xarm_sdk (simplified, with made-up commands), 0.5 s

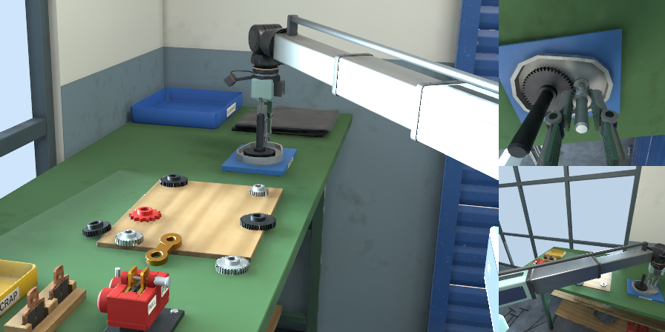R 637 -784 896, 0 0 -100, -9 -100 0, 23. Base. Camera 283 982 1350, 21 -93 -29, -97 -22 2
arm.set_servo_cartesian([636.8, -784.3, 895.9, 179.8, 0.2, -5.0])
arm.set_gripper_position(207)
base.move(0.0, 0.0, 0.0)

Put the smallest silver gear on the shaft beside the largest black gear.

arm.set_servo_cartesian([636.4, -785.2, 871.6, 179.7, 0.2, -5.0])
arm.set_gripper_position(125)
base.move(-0.2, 0.0, 0.0)
